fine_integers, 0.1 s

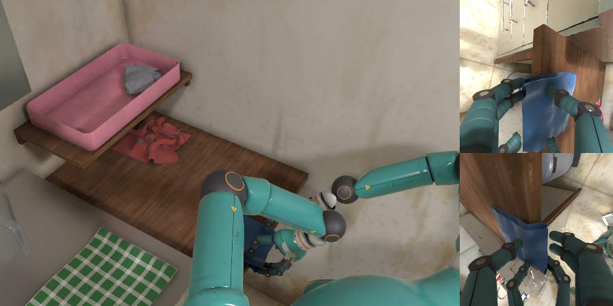R 473 -36 831, 11 72 -68, -56 -52 -64, 41, tips 0 -30 146, 12 28 146, -12 28 147. L 410 33 831, 28 61 -74, 56 52 64, 35, tips 0 26 146, 12 -25 147, -12 -25 146. Base. Camera -221 311 1848, 70 -22 -68, -28 -96 2
47346,-3552,83135,-22064,7418,1740,4104,0,-2972,14566,1151,2843,14642,-1152,2841,14693,41034,3335,83085,10211,26996,11172,3458,0,2635,14568,1151,-2539,14699,-1152,-2528,14641,0,0,0

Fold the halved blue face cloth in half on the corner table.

47416,-3481,82735,-22063,7420,1745,4202,0,-3025,14562,1151,2909,14635,-1151,2905,14687,41034,3336,82685,10213,26998,11173,3478,0,2694,14549,1151,-2585,14644,-1151,-2606,14612,-3,-2,0
